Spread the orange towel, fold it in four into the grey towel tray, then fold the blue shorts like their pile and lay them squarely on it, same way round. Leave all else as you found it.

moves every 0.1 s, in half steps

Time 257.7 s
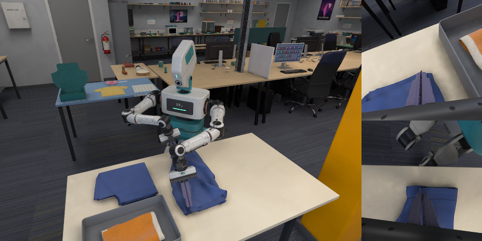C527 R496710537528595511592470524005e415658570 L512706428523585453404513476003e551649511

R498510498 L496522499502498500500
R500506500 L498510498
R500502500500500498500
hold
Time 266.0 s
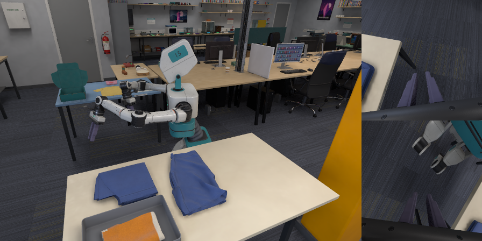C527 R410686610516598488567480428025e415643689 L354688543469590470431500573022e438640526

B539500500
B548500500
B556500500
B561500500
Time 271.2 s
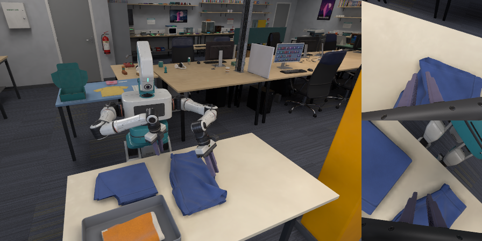C527 R472686507508598519557480580025e394643497 L549688465535590476443500418022e550640552

L498500498 B502500524
B501500519
R500500498500502500500 B500500513
R498498498 L500500498 B500500507
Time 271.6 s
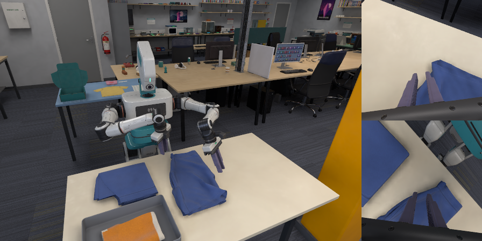C527 R478686509507598519552480583025e401643494 L557689471536590478448500415022e553640558

L500500498500502500500
R500500500
hold
hold
hold
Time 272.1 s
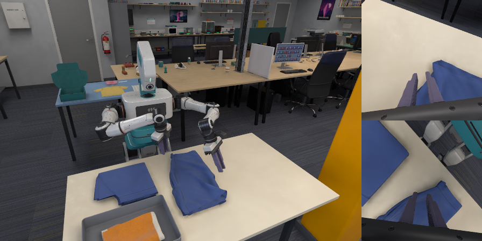C527 R478686509507598519552480583025e401643494 L557688472536590478447500415022e553640558

R500500500500506500500 L502500502500498502500
R500500500500512502503 L503500504499496506500
R500500500500518502500 L503500505500494508500
R502500502500524502500 L506502507500492510503
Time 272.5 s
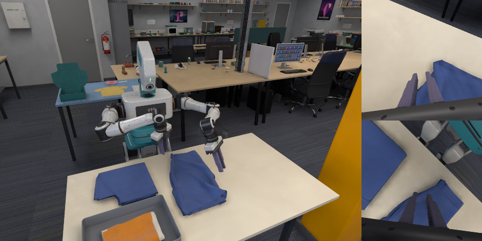C527 R478686509508598519557480579025e401642494 L558688472534591478449498414022e553640559

R500500502501532504500 L504502509499488515500
R501500504501536504505 L503502514499488515505
R503502505501536504500 L502502518499488515500
R503502505501536504500 L500502518497488517500
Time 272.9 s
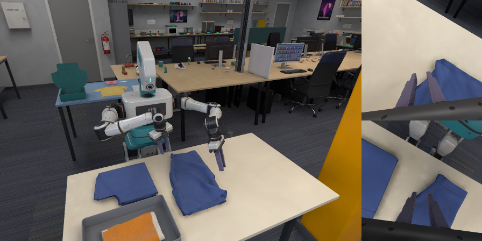C527 R478686510510598517575481563030e400642493 L559689475527594480457493410027e555641561

R503502505501536504500 L498502521499488516500
R501502506501536504503 L497502523499488516503
R502502508500536502500 L493500524499488516500
R504500509500536502500 L493502528499486515500
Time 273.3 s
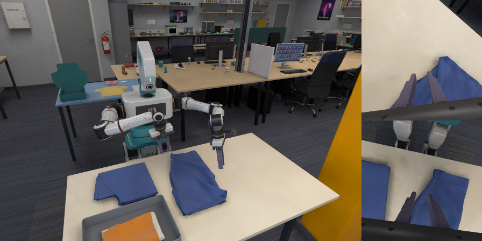C527 R479687511512598514592484536033e399641493 L558689480515597481468487406030e559642565

R504502511501536504500 L491502528499486515500
R504504511501536504500 L490502531499488516504
R504504511501534504500 L488502533499488516500
R505502513501534504504 L486502533499488516500
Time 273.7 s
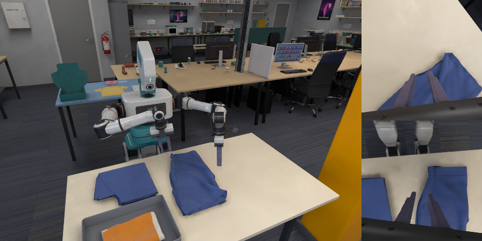C527 R480687513513599511599486509033e400639494 L556690487505598481480483404034e564644571

R505504513501536504500 L484502534499488516500
R505504513501536504505 L485502536499488516503
R505504515501536504500 L483502538499488516500
R505504515501536504505 L481502539499488516500
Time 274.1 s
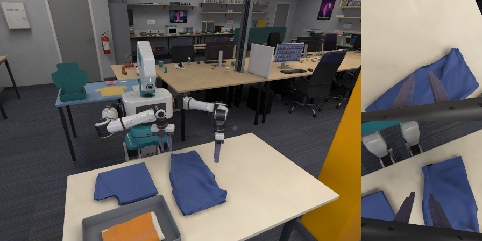C527 R481688517512599508598490482038e402638494 L552690495495598480492480402037e569647579

R505506515501536504500 L481502539501488516500
R506506517500536502500 L479502539499488516504
R508506517500536502500 L480502541499488516500
R508504517503536504503 L480502543499488516500
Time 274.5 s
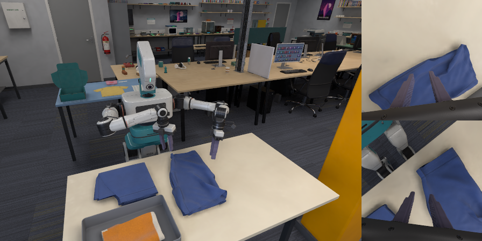C527 R482689520512599505589492455040e404636495 L548690504485597478504479402041e573650588

R506506517503536504500e511482506 L478502543499488516500
R506506519501536504500e516484507 L478502543500488518503
R508506519501536504500 L476502544502488518500
R510508518500536502504 L475504546501488516503
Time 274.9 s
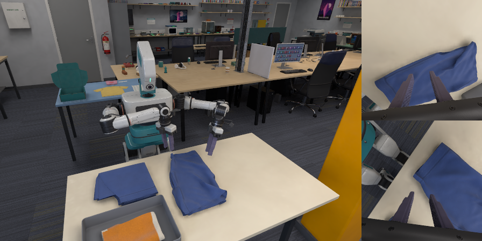C527 R484690524510599503576495435043e408633496 L544691512477594476514479403044e576652599

R513512524500536498500 L469508557503490516500
R519516531497536496503 L465512570506490517500
R521522534498536498500 L458518576506490517500
R524526536500536498500 L455526579504490518504
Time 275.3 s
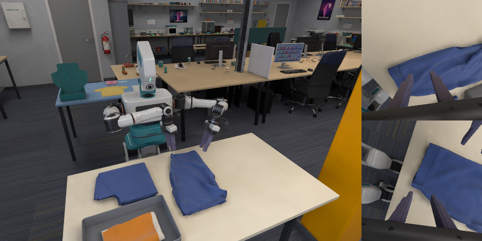C527 R488694531511599499551493415050e413632498 L535694528466591476526484405047e578653614

R523532532499536496500 L454532577504490518500
R522536528497534496500 L459536568506490517500
R516544519500522498500 L467544550505494513500
R511550512500510498503 L476548533
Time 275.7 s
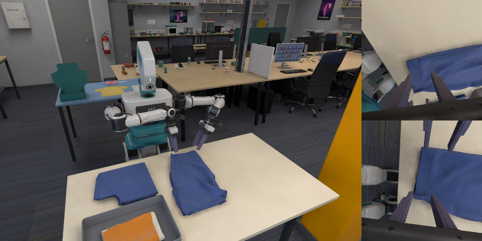C527 R493703537512599495530492405050e420634501 L526702543458587476534490407051e576651631

R505546505 L484544520
R505536503 L488536513
R502520502 L495522507
L500506502500498500500
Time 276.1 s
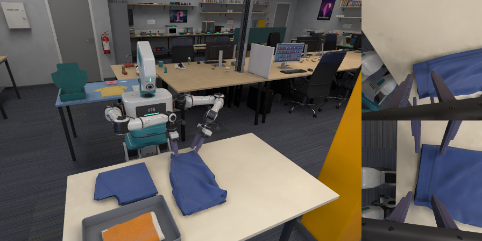C527 R494711537512599494529491405053e422638501 L524710546457587476534491406051e575651634

R500500500
L500500500
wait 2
R500502500 L500502500
R500506502 L500506500500502500500
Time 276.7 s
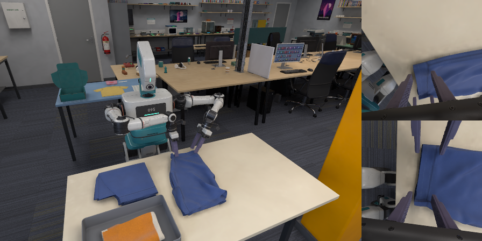C527 R494711537512599494529491405053e422638501 L524710546457587476535491407051e575651634

R500508502 L498510500
R500510502500502500500 L498512500
R498512502 L498512502500502500500
R498512502 L500512502
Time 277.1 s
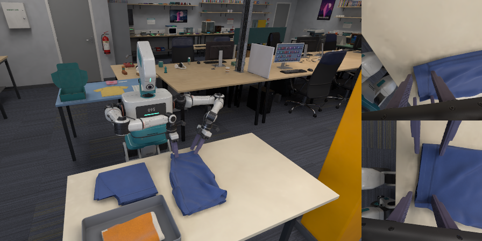C527 R494713538512599494528491404053e422639501 L523712546457587476534491406051e575651634

R500510500 L500508500
R500508500 L500506500
R500504500502500500500
hold
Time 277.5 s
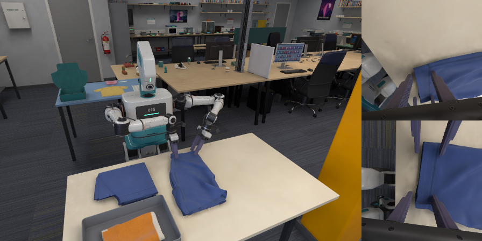C527 R493715538512599495528492404053e422640501 L524714546457587476533491406051e575652634

L500500500
hold
hold
R500502500 L500502500502502500500
R500506500 L500506500
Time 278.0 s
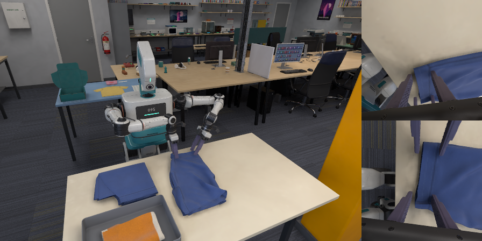C527 R493715538513599495528492404053e422640501 L523714546457587477533492406051e575652633

R500508500 L500508500500500500500
R500506502498500500500 L500508502
R500506502 L500506500
R500506500 L500506500
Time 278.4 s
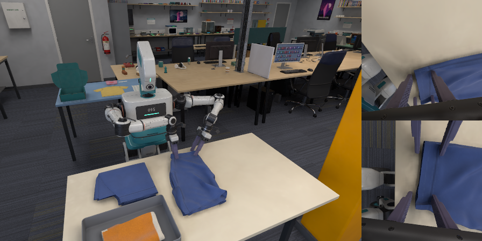C527 R494716538512599494528491404053e423641501 L523716546457587477533491406051e575652633

R502508498500498500500 L500508500
R502508500 L500508502
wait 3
R500502500500500500497 L500504500
R500504498 L502506500
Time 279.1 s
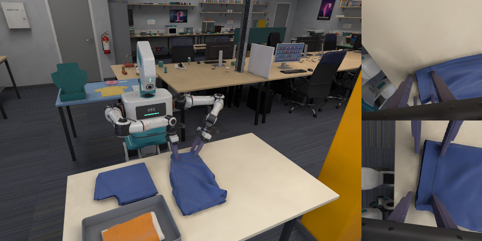C527 R494717538512599494528491405053e423641501 L523716546457587477533491406052e575652634

R500504498500500500494 L502506500502500500495
R499506496 L502508498
R501506494500502500494 L503508495500498500490
R500506492 L505506493
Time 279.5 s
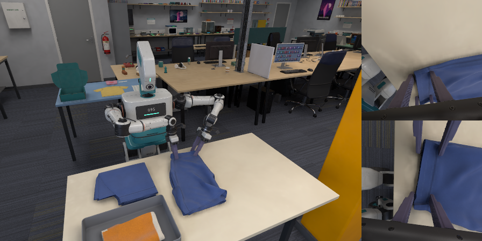C527 R494718538513599494528490404041e423641501 L524716546457587476533491406042e576652633

R502506491498500500490 L503506495500500500490
R502506491496500499500 L503506495498500498500
R501506494496500499497 L501508496498500498497
R500506492 L503508493498500498500
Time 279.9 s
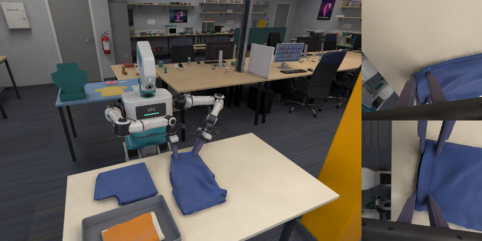C527 R494717537514599491528488405030e423641501 L524716545457587475533489406030e575652633

R502506491498500500492 L503506495498500498492
R502506489496500499500 L503508493497500496500
R500506492494500499494 L503508495495500497494
R502506491494500499500 L503508493496500499500
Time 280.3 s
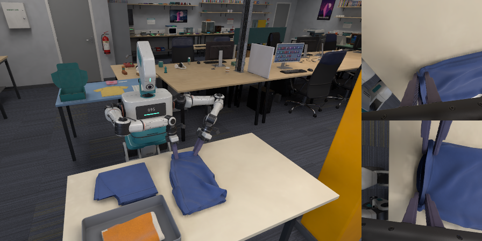C527 R495717535515598488528484405017e423640501 L525716543459586471533484407017e575652634

R500508492494500499493 L503508495496500499493
R500508490 L505508493
R500508492498500500493 L505508493498500498493
R502508489496502501493 L505508493498500498493
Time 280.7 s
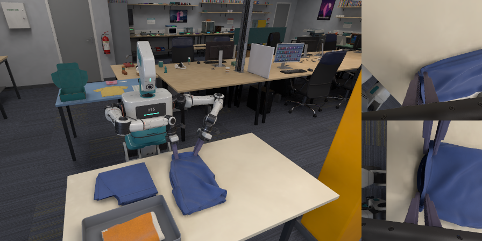C527 R495717534516598485528481406012e424639501 L525716542459586468532481407011e575652635

R500508492496500501494 L505508495500498498494
R500508492498500500494 L503508495500498498494
R499508494500500500494 L504508497500500498494
R499508496
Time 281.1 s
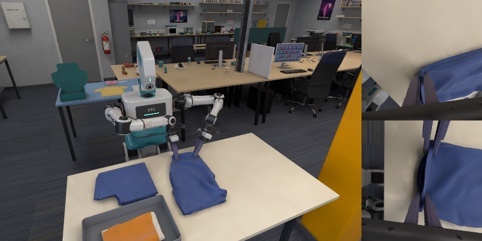C527 R495717533516597483528479406012e424639502 L525716541460585467533479408011e575652635

L502508500
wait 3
R499500496 L502502500
R499492496500500500500 L502492500502498500500
R499480494 L502480500502496498500
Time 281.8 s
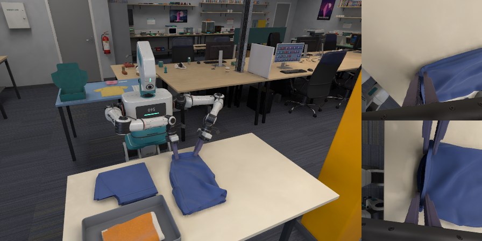C527 R495716533517597483528479406011e423638501 L525715541460586467533479408011e575652635

R499466496500498498500 L500468502499496496500
R500458498498496498500 L499458504498498498500
R498454500 L499454504496498499500
R499452504496498499500 L497452507
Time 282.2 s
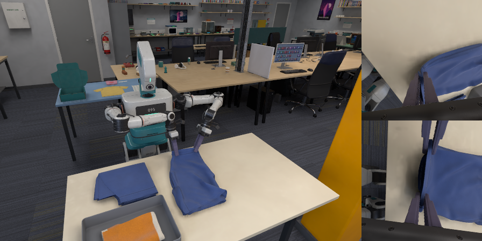C527 R495709532518597482529478407011e422634501 L525708542462586465534478409011e575650637

R497452507496498499500 L496452511496498499500
R496452509496496499500 L495452513496498499500
R495452513496496501500 L495452513496498499500
R494452511496498499500 L495454513498498498500
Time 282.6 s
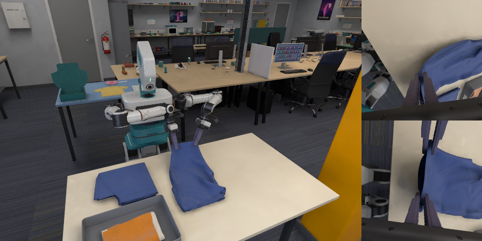C527 R494697534519596479532474409011e421628503 L524696544464585461536474410011e573647641

R496454511496498499500 L495452513496498501500
R496454509496498501500 L495452513
R496452509498498500500 L496452511498500498500
R496452509498498500500 L496452509
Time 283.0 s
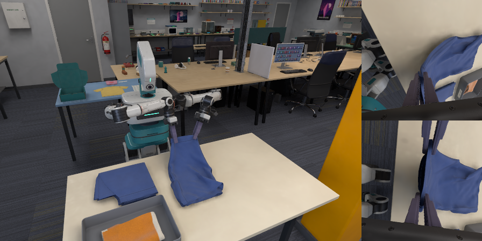C527 R494687536520595477533472410011e421622505 L523687547465584459537472411011e572645644

R496452509498498500500 L494454511
R498452509498498500500 L494454511
R497452507498498500500 L496452511498500500500
R497452507 L496452509
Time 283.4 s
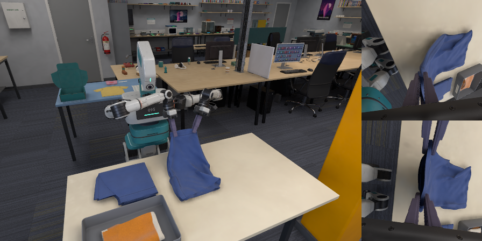C527 R493675538521595476534470411011e421616507 L522675550466584458537471412011e573645643

R496454509500498500500 L496452509
R497456507498498500500 L496456509
R499462504 L498464509
R499472504 L499472504
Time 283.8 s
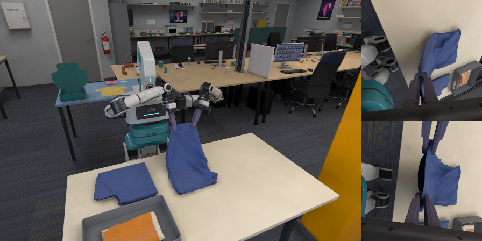C527 R492667540521595476535470412011e420612509 L521666551466584458537470412011e574646639

R499482504500498500500 L498482502500500500500
R498490502 L498490502
hold
L500500500
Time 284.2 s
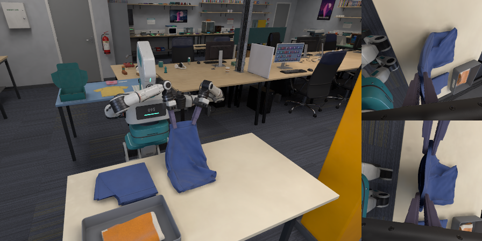C527 R492663540521595476536470412011e420611510 L521662552466584457537470412011e575646637

hold
hold
R504500491500500502500 L505500493
R511500482502500502500 L511500483502500500500
R516502470504500501500 L517500472504498501500e506500470
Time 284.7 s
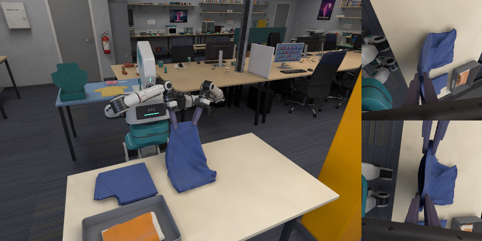C527 R494663538520595477537471412011e420612510 L522662549465584458537471412011e575646635

R521502461504498501500 L519502463505498503500e507500464
R523502454505498503500 L524502456504498501500e508500458
R528500449507498503500 L527500454506498501500
R528500449507498503500 L529500451507498503500
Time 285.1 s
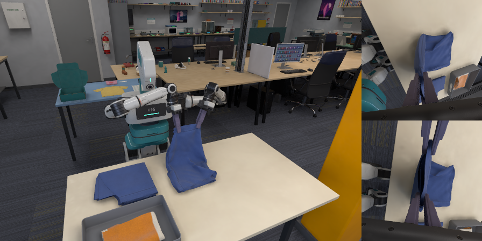C527 R499663527518597483538477411011e421615508 L528662540464585462538476411011e577646624

R528504449507498503500 L526504450507498503500
R528504449506498501500 L527502452505498503500
R526502450504498501500 L527502452504496501500
R526502450502498500500 L527504452
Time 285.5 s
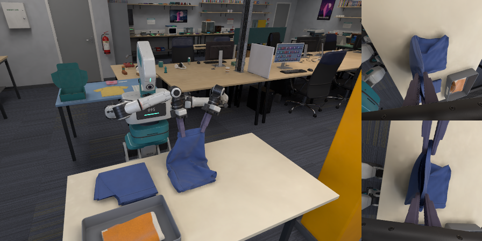C527 R505664517517598487540482410011e423618508 L533663530463586465540481410011e578647613

R526506448 L527506452
R526514448499498496500 L526512450499498496500
R526520448497498496500 L526518450497496495500
R528524447495498495500 L526526450495496495500
